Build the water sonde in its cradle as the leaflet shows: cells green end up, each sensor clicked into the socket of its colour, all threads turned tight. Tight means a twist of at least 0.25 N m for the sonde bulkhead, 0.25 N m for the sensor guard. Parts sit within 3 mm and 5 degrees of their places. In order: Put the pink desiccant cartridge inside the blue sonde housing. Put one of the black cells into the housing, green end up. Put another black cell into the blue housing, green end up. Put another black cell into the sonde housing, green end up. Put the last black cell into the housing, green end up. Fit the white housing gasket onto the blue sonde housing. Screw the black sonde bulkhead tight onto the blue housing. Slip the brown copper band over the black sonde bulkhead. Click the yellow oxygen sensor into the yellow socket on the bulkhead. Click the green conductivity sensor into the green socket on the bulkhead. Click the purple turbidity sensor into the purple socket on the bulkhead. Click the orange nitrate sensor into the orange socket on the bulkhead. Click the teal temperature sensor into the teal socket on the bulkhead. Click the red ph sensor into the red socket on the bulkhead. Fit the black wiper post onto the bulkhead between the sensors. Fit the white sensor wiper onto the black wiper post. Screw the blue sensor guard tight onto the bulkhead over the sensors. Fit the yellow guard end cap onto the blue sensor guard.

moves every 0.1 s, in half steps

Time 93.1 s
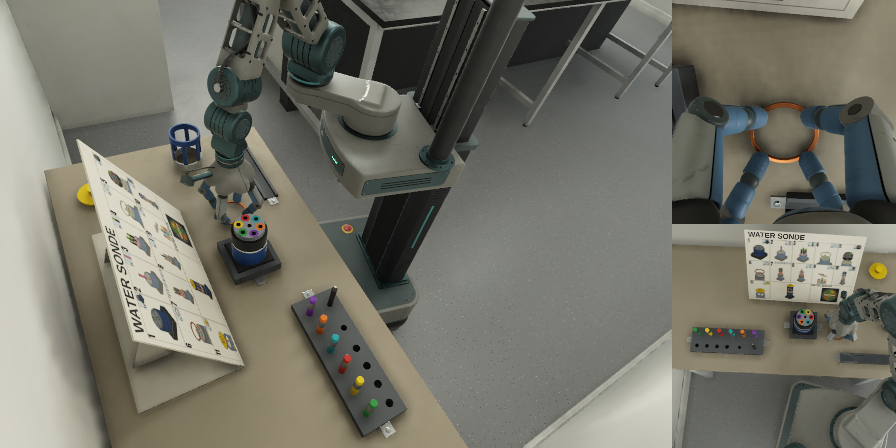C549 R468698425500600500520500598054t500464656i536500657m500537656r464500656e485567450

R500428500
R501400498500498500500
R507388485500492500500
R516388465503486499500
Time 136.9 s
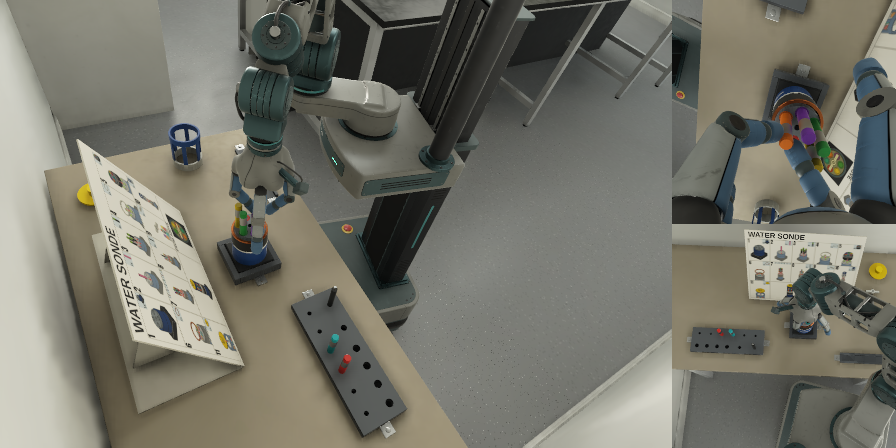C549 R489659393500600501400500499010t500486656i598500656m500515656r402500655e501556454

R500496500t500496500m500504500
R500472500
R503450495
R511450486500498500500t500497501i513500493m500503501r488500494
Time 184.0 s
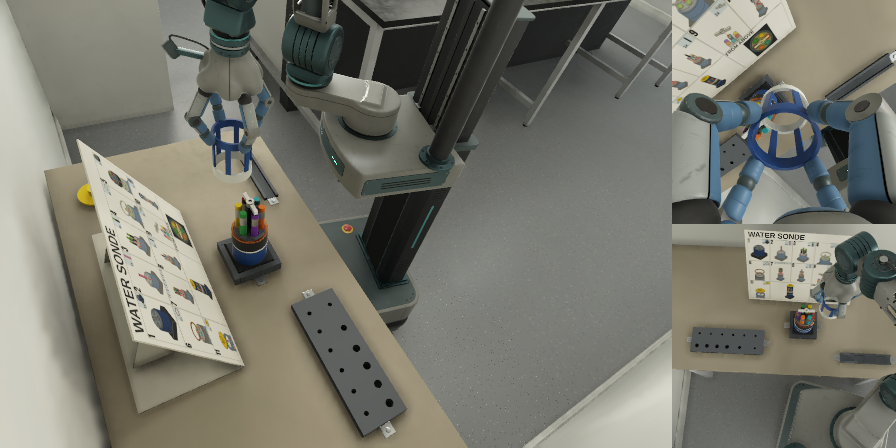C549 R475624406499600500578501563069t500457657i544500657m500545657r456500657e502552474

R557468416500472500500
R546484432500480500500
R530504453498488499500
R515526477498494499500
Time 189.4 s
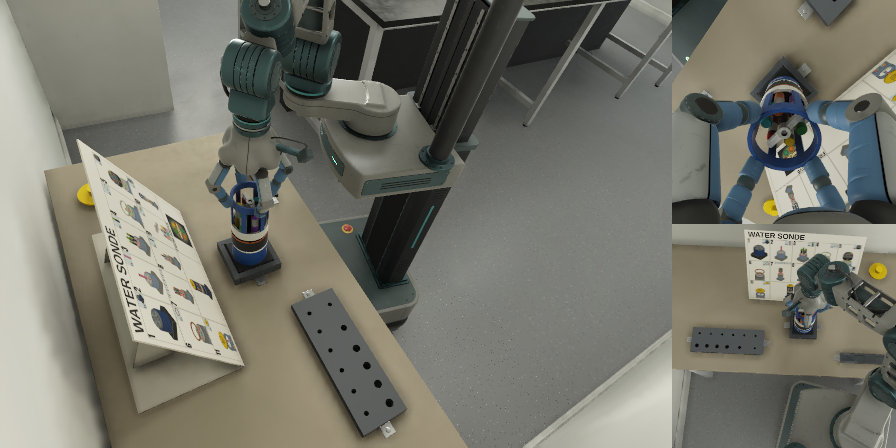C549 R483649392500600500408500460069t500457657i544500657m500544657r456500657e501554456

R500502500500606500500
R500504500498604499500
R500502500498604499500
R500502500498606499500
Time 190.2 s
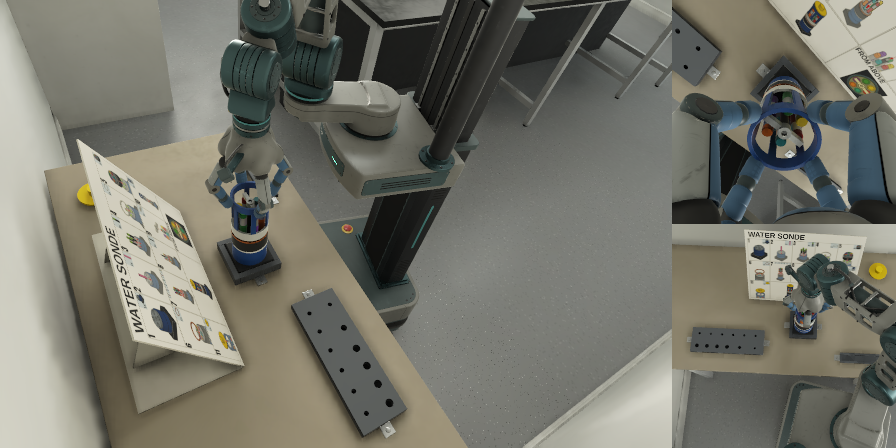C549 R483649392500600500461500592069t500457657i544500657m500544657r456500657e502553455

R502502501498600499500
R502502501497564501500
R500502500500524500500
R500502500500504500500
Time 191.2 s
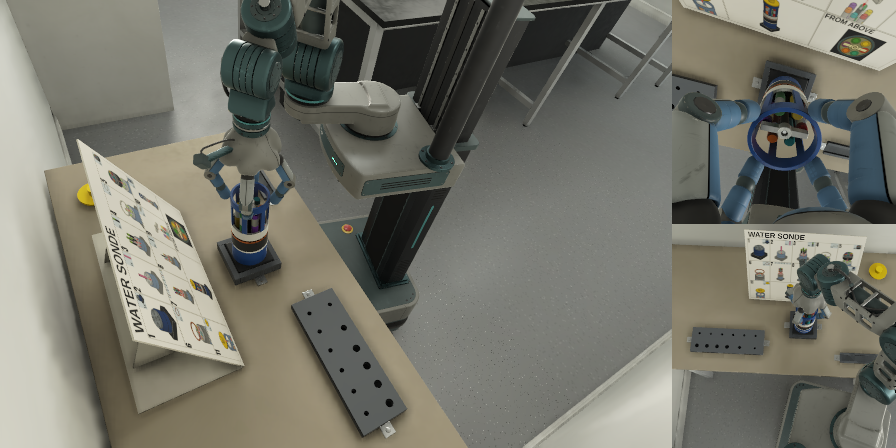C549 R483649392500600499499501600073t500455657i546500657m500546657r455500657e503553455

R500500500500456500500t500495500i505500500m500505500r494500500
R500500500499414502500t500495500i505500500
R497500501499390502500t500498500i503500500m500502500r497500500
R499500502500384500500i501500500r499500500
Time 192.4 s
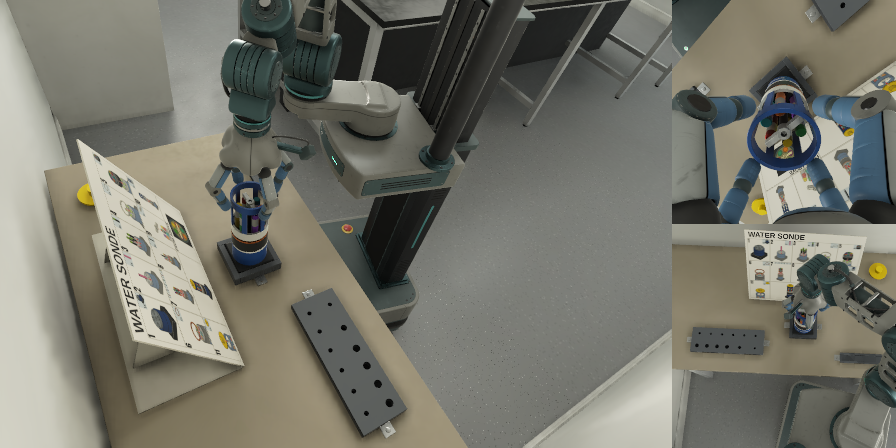C549 R484649392500600499425500434083t500449657i552500657m500551657r449500657e502554456

R500500500500384500500
R502500501499384502500
R500500500499386502500
R500500500502386501500
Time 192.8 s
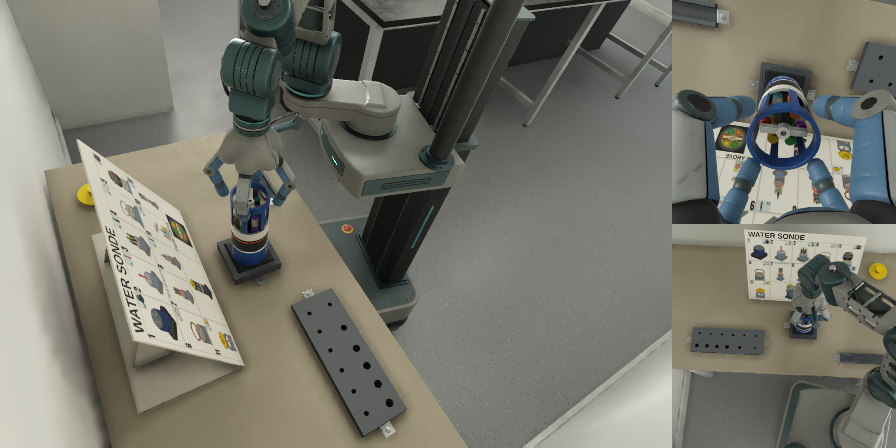C549 R483649392500600499501499400083t500449657i552500657m500551657r449500657e501554456

R500500500502384501500
R500500500499390502500
R499500502500428500500
R500500500500472500500
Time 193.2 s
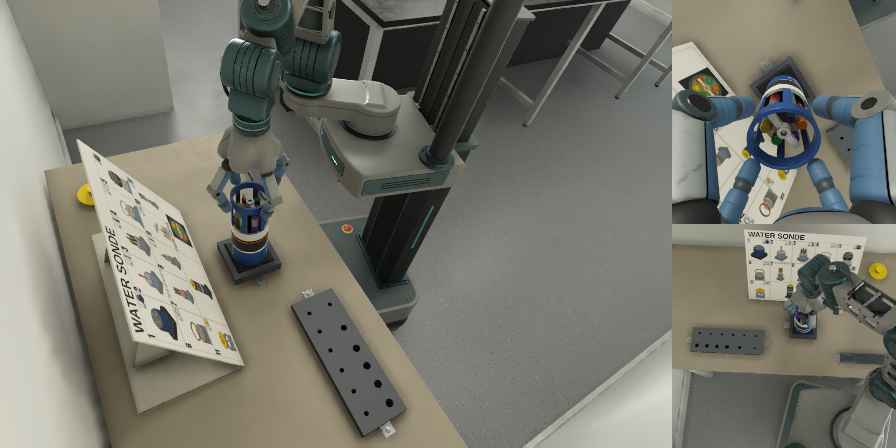C549 R483649392500600499568499427083t500449657i552500657m500551657r449500657e501554456

hold
hold
Rt500504500i496500500m500496500r504500500
Ri495500500m500495500r505500500
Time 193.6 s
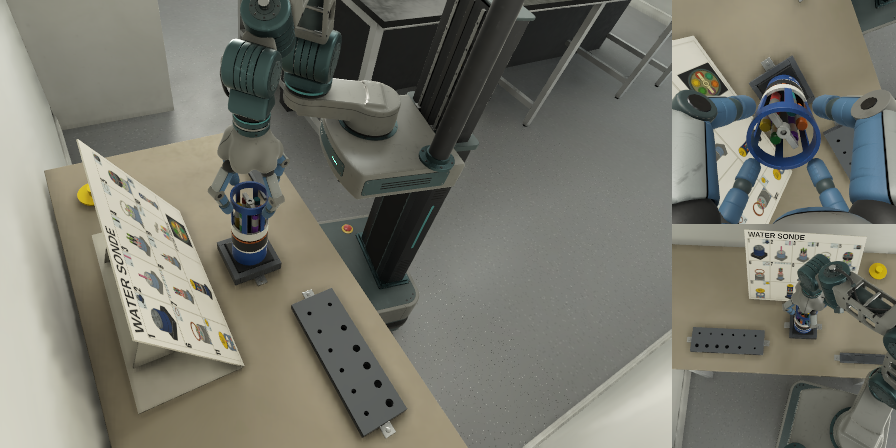C549 R483649392500600499570499428082t500450657i551500657m500551657r449500657e501554456

Rt500504500
Rt500504500i495500500m500495500r505500500
Rt500504500i495500500m500495500r505500500
Rt500499500r505500500
R500502500t500503499i495500499m500495499r505500499
Rt500512497i482500495m500482495r518500495
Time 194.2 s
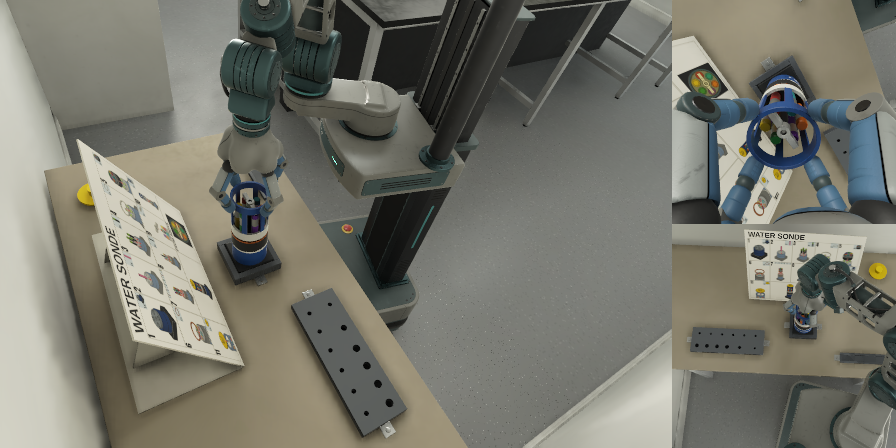C549 R483649392500600499570499428074t500453657i546500658m500545658r454500658e501554456

R499504502t500521494i470500489m500470489r530500489
Rt500523493i466500487m500466487r534500487
hold
R500504500
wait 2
R500502500502504501500
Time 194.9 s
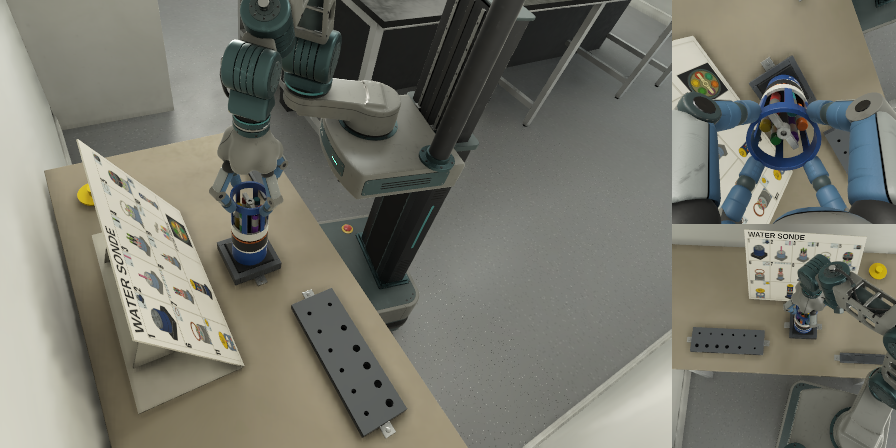C549 R483649392500600499570499428069t500456656i544500657m500544657r456500657e501555456

R500502500502538501500
R500504500500580500500
R500504500500602500500
R500502500501606498500
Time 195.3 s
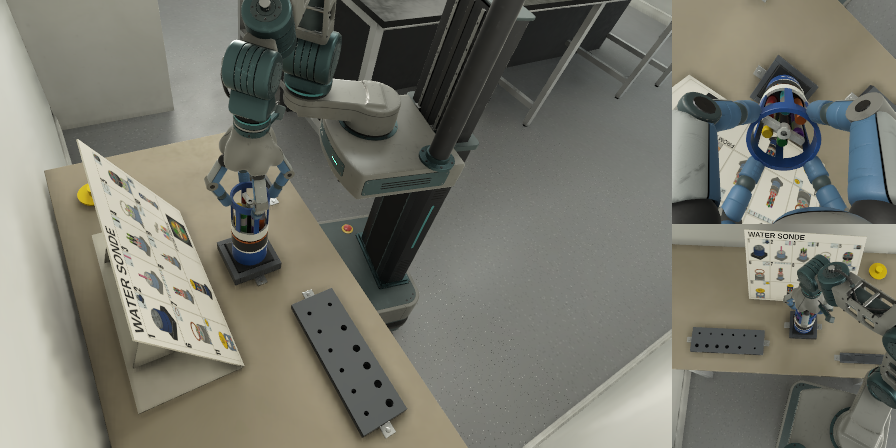C549 R483649392499600499528499404069t500456656i544500657m500544657r456500657e501554456

R500502500501604498500
R502504501500604500500
R502502501500606500500
R500502500499606497500
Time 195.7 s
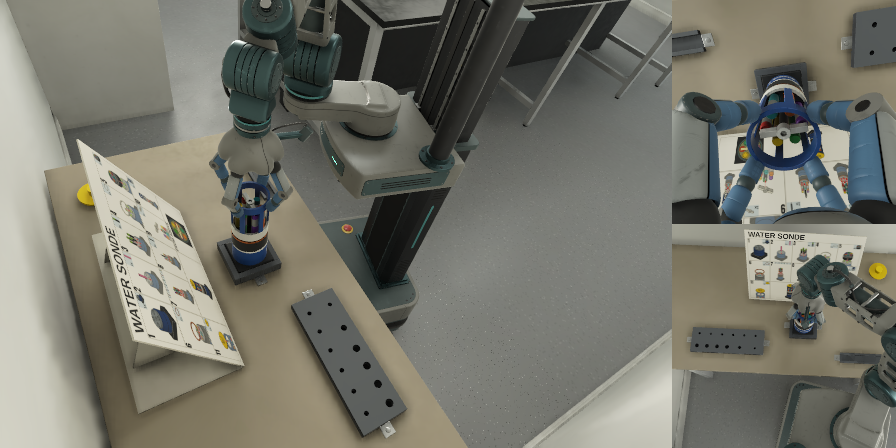C549 R483649392499600499452499412069t500456656i544500657m500544657r456500657e502554456

R500502500499604497500
R502502501500604500500
R502504501500604500500
R500504500499604497500
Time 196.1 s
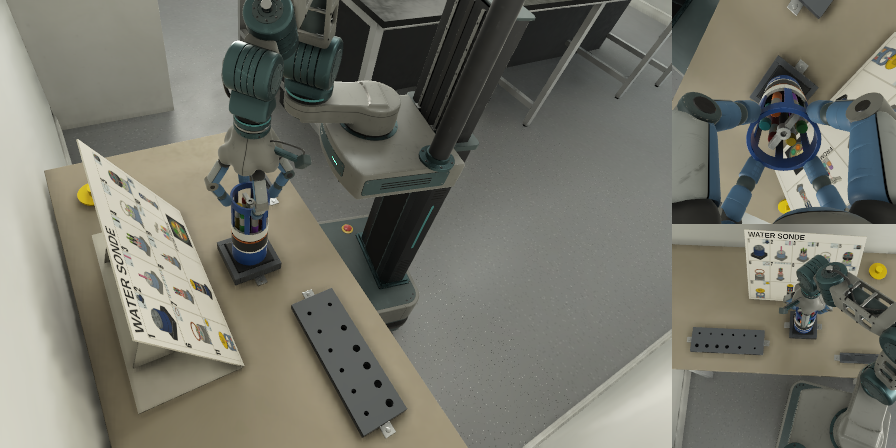C549 R483650392499600500404499471069t500456656i544500657m500544657r456500657e503553455

R500502500499604497500
R500502500498604499500
R500502500498604499500
R500502500498604499500
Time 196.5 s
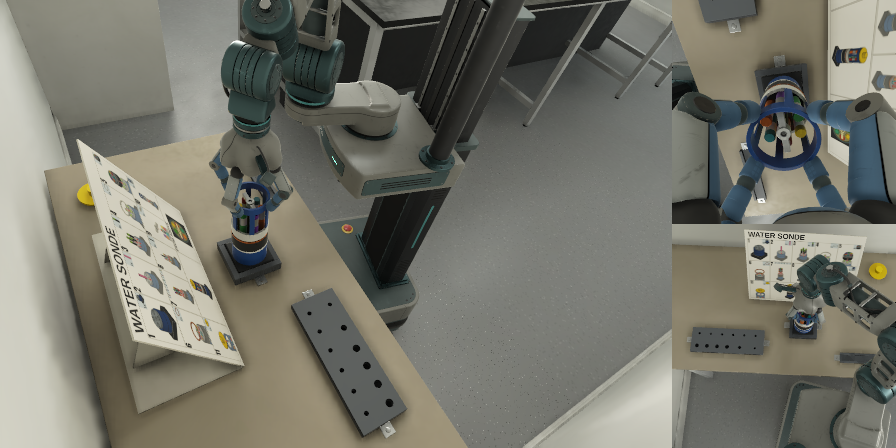C549 R483650392500600500412500547069t500456656i544500657m500544657r456500657e504553454

R500502500498604499500
R500502500498604499500
R501502498498604499500
R501502498500600500500
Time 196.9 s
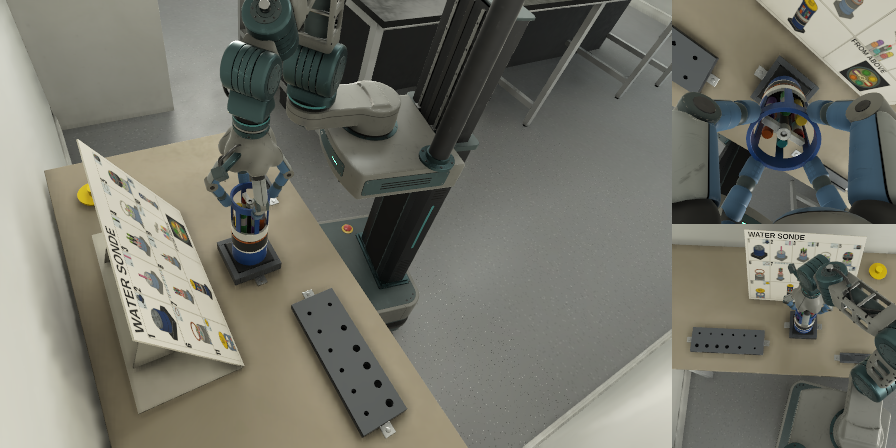C549 R483650392500600500461500592069t500456656i544500657m500544657r456500657e506552453

R500502500500564500500
R500502500497524501500
hold
hold
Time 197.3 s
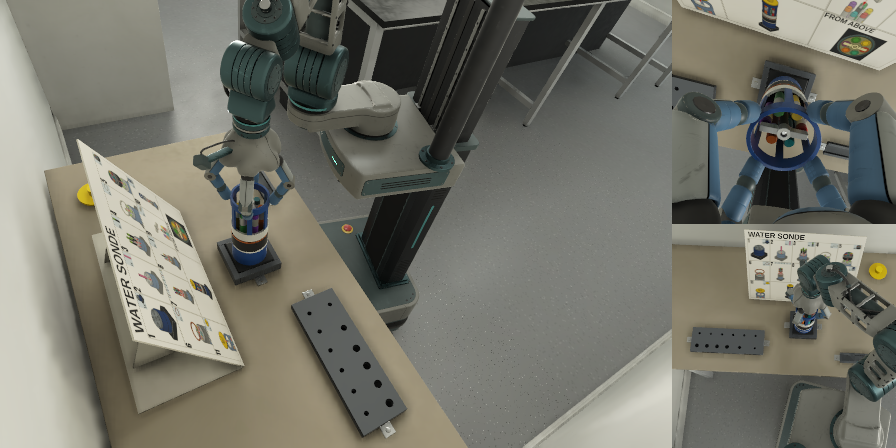C549 R483650392500600499500501600069t500456656i544500657m500543657r456500657e506552453

R500500500500498500500t500517495i473500491m500473491r527500491
R500498500t500507499i489500498m500489498r511500498
Rt500499500i501500500m500501500r499500500
R500498500499490502500t500497500i503500500m500503500r497500500
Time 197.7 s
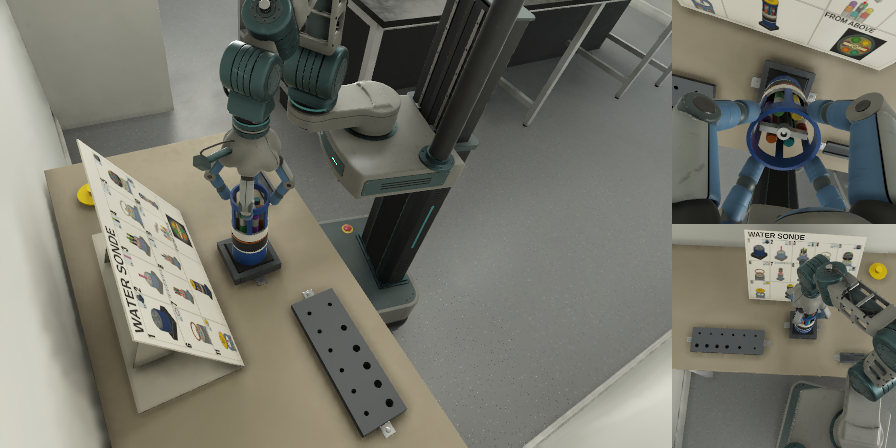C549 R483650392500600500499500600071t500455657i545500657m500544657r455500657e506552453

R500500500499452502500t500496500i504500500m500504500r496500500
R500500500499410502500
R500500500500390500500
R500500500500386500500i502500500m500503500r498500500
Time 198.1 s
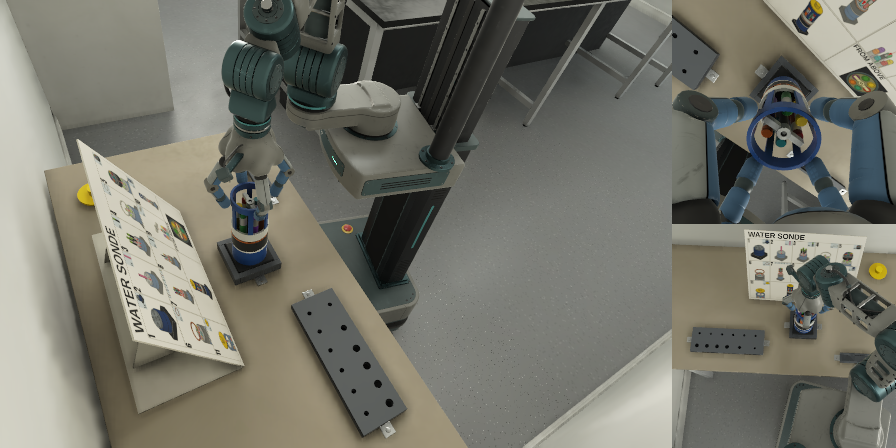C549 R483650392499600500455500590078t500451657i548500657m500548657r452500657e505552454

R500500500500386500500t500499500r498500500
R500500500500386500500i502500500r498500500
R500500500500386500500
R500500500500386500500t500499500
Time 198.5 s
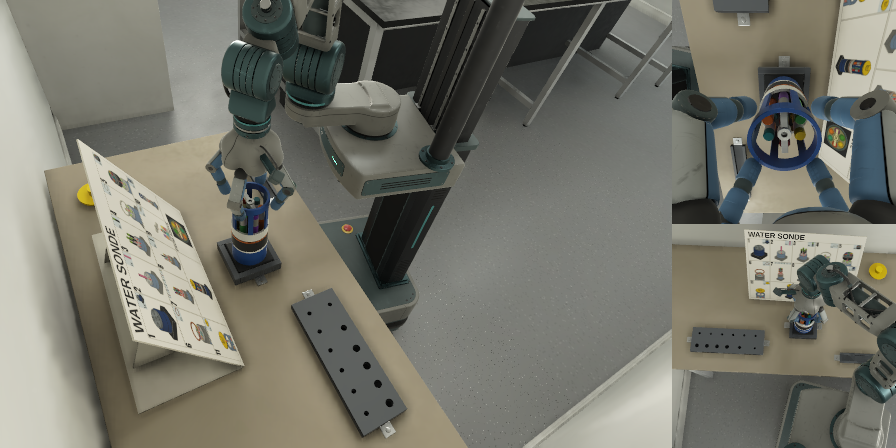C549 R484650392500600499403500525081t500450657i550500657m500550657r450500657e504553454

R500500500500386500500t500499500r499500500
R500500500500386500500t500499500
R500500500500386500500t500499500
R500500500499386502500t500500501
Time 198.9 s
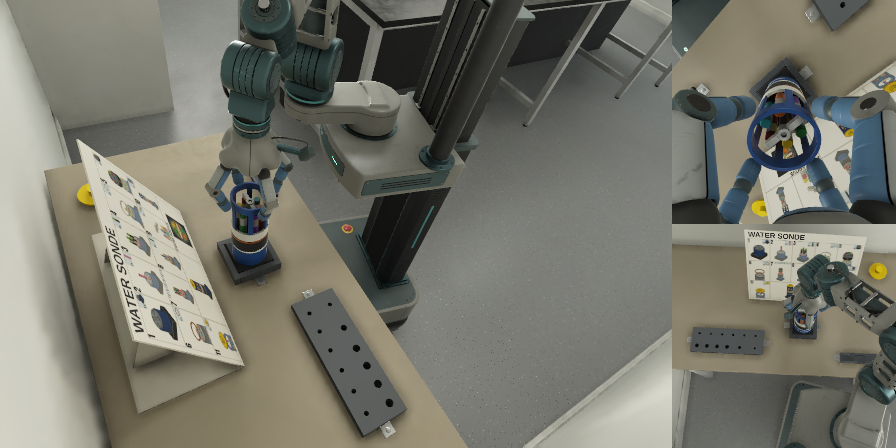C549 R483650392500600499424500435082t500449657i550500657m500550657r450500657e503553455

R500500500499386502500
R500498500502388501500
R500500500502386501500
R500500500500386500500
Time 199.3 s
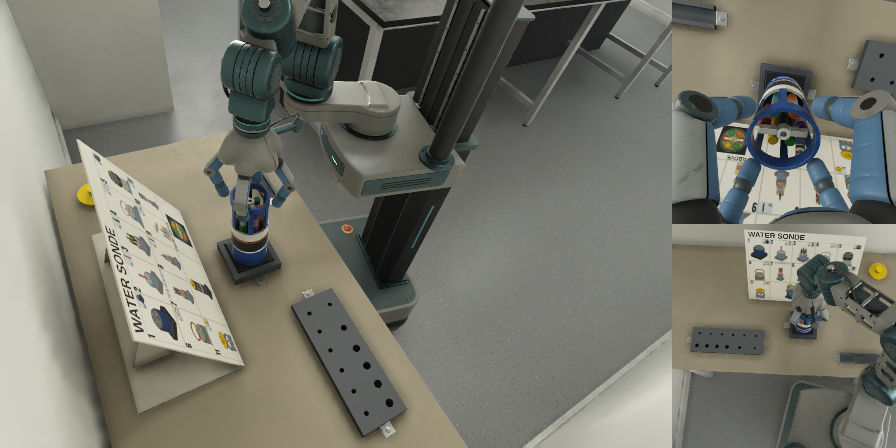C549 R484650392500600500499500400082t500449658i550500657m500550657r449500657e502553455

R499500502500386500500
R500500500499394502500
R500500500499434502500
R500500500502476501500
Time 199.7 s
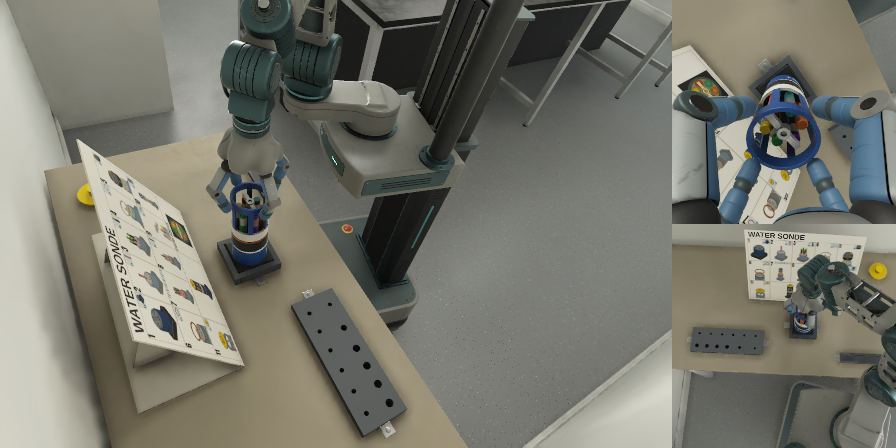C549 R483650392500600499565499424082t500449658i550500657m500550657r449500657e502554456

hold
hold
Rt500505500i496500501m500496501r505500501
hold
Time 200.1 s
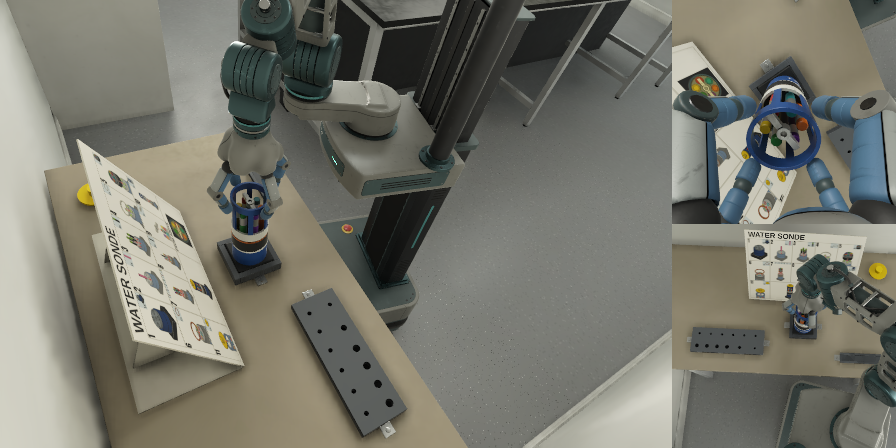C549 R483650392500600500566500425081t500450658i550500657m500550657r450500657e502554455

Rt500505500i495500500m500495500r505500500
Rt500505500i495500500m500495500r506500500
Rt500501500i494500500m500494500r501500500
Rt500504499i494500499m500493499r507500499
R500502500t500513496i481500494m500481494r520500494
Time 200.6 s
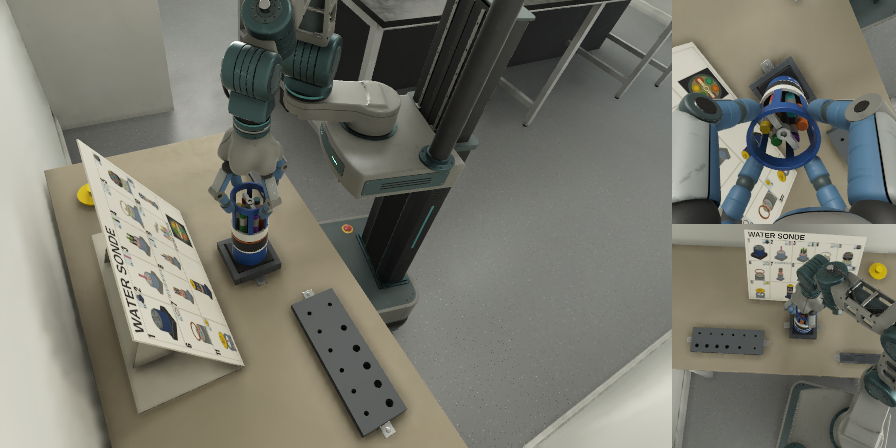C549 R483650392500600500566500425072t500454658i545500658m500545658r454500658e502554455

R500504500t500522493i469500489m500469489r532500489
Rt500524492i465500486m500465486r535500486
Ri466500487
hold
R500502500t500522493
R500504500
hold
R500502500500508500500
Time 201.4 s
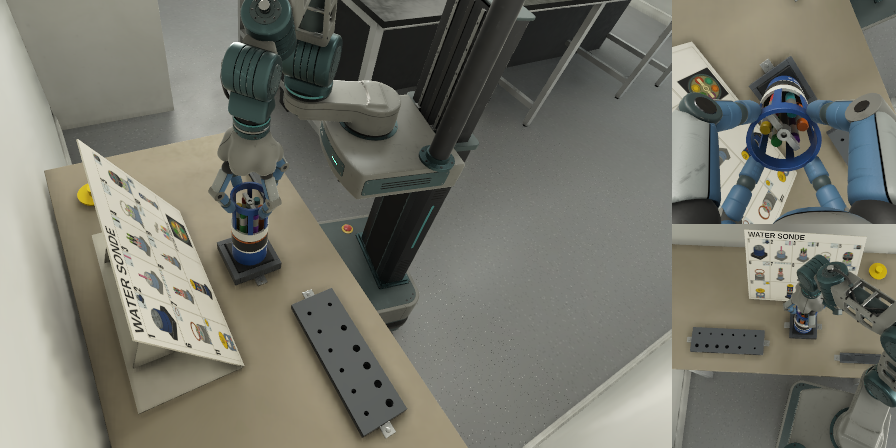C549 R483650392500600500565500424069t500456657i544500657m500544657r456500657e502554455

R500502500500546500500
R500504500500586500500
R500504500500606500500
R500502500498610499500
